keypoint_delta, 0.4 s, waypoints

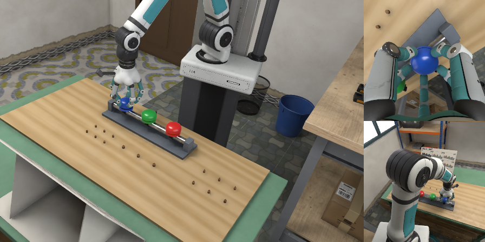R -134 708 1083, 0 100 0, 66 0 75, 52, tips 0 -33 147, 31 -10 147, 20 28 146, -21 27 147, -31 -11 146. Base. Camera 812, 7 58 81, 99 -12 0

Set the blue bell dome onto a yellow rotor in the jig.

R500502500522500479478500523t500495500i506498500m503505500r497506500l494499500 B500500500
